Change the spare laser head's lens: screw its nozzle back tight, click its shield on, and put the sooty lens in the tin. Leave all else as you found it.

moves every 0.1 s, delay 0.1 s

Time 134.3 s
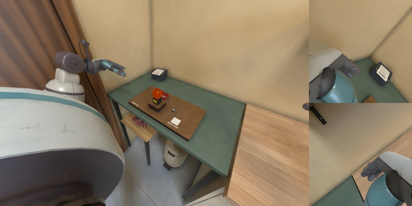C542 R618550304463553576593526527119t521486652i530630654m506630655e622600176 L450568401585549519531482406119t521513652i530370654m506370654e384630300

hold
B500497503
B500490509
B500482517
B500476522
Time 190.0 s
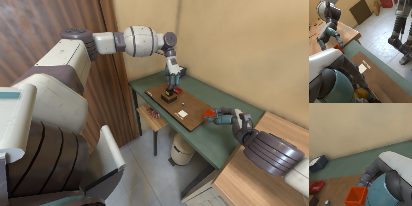C542 R568595336451557566580499559034t522529653i529583654m506583655e635563187 L524590397498600500451499587019t521463653i534424655m508423655e420528377

L500499500500449498500
L499499499500451498500
L500499499501454498500
L500499500501457499500
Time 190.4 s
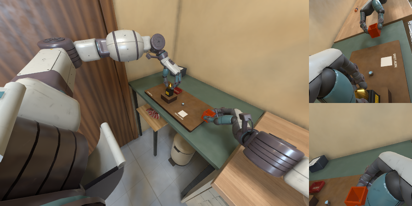C542 R568596336451557566580499559034t522529653i529583654m506583655e635563187 L524590397499600499406499533019t521463653i534424655m508423655e400535369

L500499500501460499500
L500499500501462499500
L500499499501463499500
L500499499501463499500
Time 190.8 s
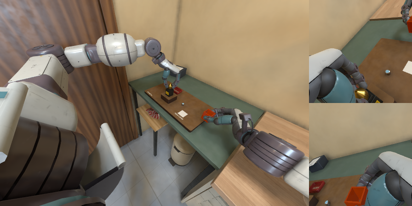C542 R568596336451557566580499559034t522529653i529583654m506583655e635563187 L524590397499600499403499478019t521463653i534424655m508423655e391540364

L500499500501463500500
Rt502529492i500480494 L500500500501461500500
L501500500501459500500
L500500500501457501500
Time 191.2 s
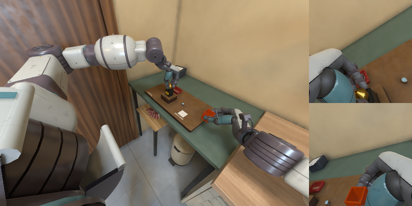C542 R568596336452557566580499559034t522529653i530583654m506583655e635563187 L524590397500600499428500430019t521463653i534424655m508423655e390541364

Re500500500 L500500500500454501500e533480518
L500500500500452501500
L500500501501447502500
L500501500501446502500e560469522
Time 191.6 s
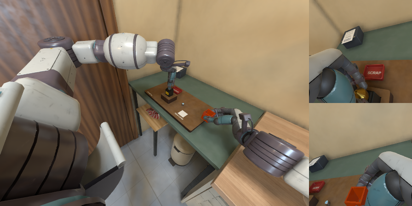C542 R568596336452557566580499559034t522529653i530583654m506583655e635563187 L524590397502600499485499401019t521463653i534424655m508423655e401534370

L501501500500447503500
L500500501500447503500
L500501501500446503500e556484513
L499501500500446502500e551481508
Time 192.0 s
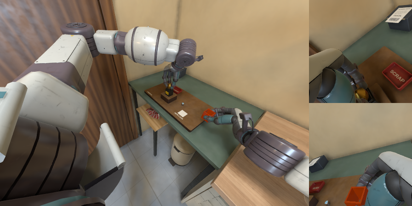C542 R568595336452557566580499559034t522529653i530583654m506583655e635563187 L524589397502600500564499424018t521463653i534424654m508423655e428523378

L500500500499447502500e546475504
L500500500499450502500e539475501
L500498500499467502500e525480499
L499497500
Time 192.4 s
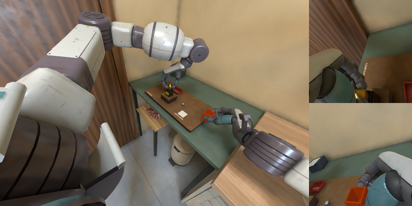C542 R568596336452557566580499559034t522529653i530583654m506583655e635563187 L524590397501600501597499475018t521463653i534424654m508423655e441516379

L499491500e503491498
L499487500t502477492i498511496m501512495e501488497
L500486500t501479494i498510497m501510496e500488497
L500487499e501488497
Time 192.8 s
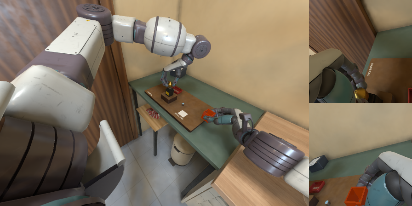C542 R568595336452557566580499559034t522529653i530583654m506583655e635563187 L524586397500600500598500480019t521463653i534424654m509423655e443511378

L500492500500500501500
hold
hold
hold
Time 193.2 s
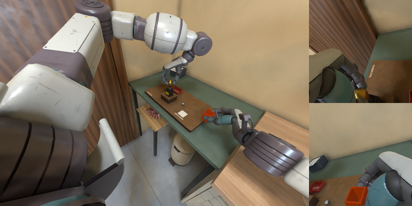C542 R568596336452557566580499559034t522529653i530583654m506583655e635563187 L524583397500600500598500480019t521463653i533424655m509423655e443508378

L502492500500503500500
L506487500500508500500e502489497
L515491501500518500500e506488497
L524502502500529500500e508494499
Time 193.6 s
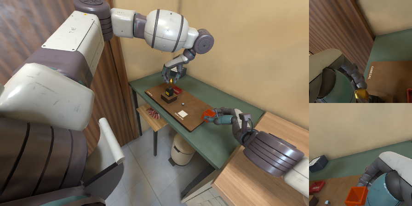C542 R568596336452557566580499559034t522529653i530583654m506583655e635563187 L526580397500600500596500472019t521463653i533424655m509423655e444507377

L532516502500539500500t502477492i498511496m499511495e508501501
L536524503500545499500t503474492i498512496m499513495e503513504
L537529503500548499500t503471490i498514495m499514494e498518505
L537529503500548499500t503470490m499515494e494524506
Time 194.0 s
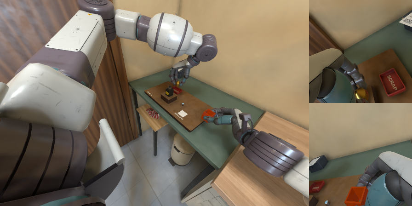C541 R568596336451557566580499559034t522529653i530583654m506583655e635563187 L539587398499600499567500426019t521463653i533424655m509423655e447507378

L537528502500548498500e489527506
L536530502500546498500e487525505
L530534503500539497500e490519503
L523537501500530498500e494521503
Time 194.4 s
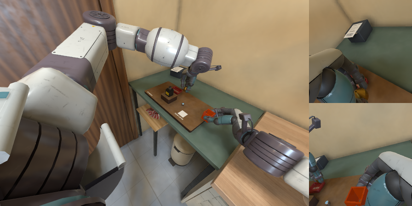C542 R568596336452557566580499559034t522529653i530583654m506583655e635563187 L554599400498600500507500400019t521462653i534424655m509423655e446516380

L513531501500517498500e493526504
L505524500500507498500e496520503
L501511501
L499506499t503474491m500514494
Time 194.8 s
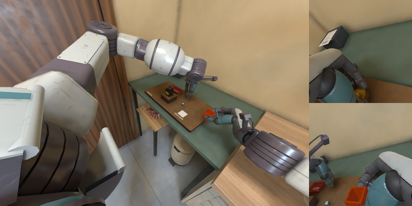C542 R568595336452557566580499559034t522529653i530583654m506583655e635563187 L559610400499600500486500401019t521462653i534424655m509423655e444524381

Lt502480494i498511497m500511496
hold
hold
L500502500i498511496
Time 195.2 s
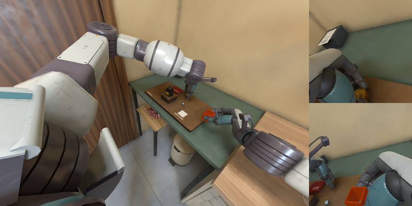C542 R568596336452557566580499559034t522529653i530583654m506583655e635563187 L558611400500600500486500401019t521463653i534423655m509422655e444524381

L500504500
L500506500
L500505501
hold
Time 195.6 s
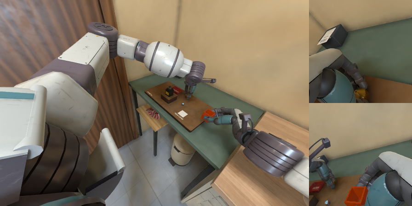C541 R568596336452557566580499559034t522529653i530583654m506583655e635563187 L558612400500600500486500401019t521463653i534424655m509423655e444525381

L500503500t502476492i498512496m499512495
Lt503473491i497513495m499513494
Lt503470490i497515495m499515494
Rt504529492m500489496 Lt502477493i498511496m499511495
L500502500t501492498i500504499m500504499
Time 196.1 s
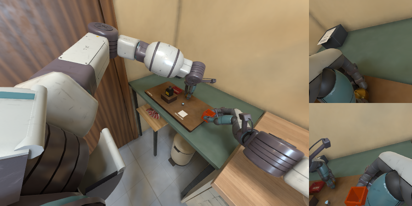C541 R568596336452557566580499559034t522529653i530583654m506583655e635563187 L558612400500600500486500401019t521463653i533424654m509423655e445525381

L500500500500499500500t500501500i501500500m500499500
Li500499500
L500500500500500500500t500501500m500499500
Li500499500m500499500
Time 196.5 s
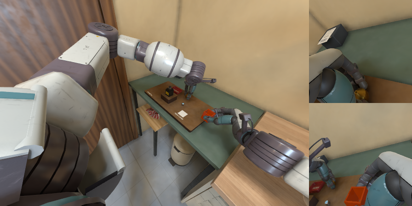C542 R568596336452557566580499559034t523529653i530583654m506583655e635563187 L558612400500600500487500401022t521465654i534423655m509422655e445525381

Lt500502500i500497500m500497500
Lt500505500i500493500m500492500
L500498500
L500488500i500497500m500496500
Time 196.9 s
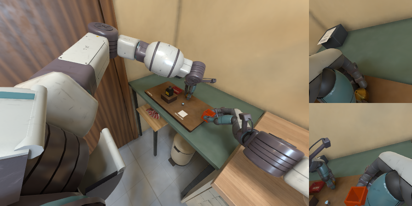C542 R568596336452557566580499559034t523529653i530583654m506583655e635563187 L558612400500600500486500401028t521467654i534419655m509418655e444525381

L499475500500499500500t500499500m500500499
L491459499500494500500e491487497
L479448497501486501500m500501500e487483496
L461448495502473501500e486483495
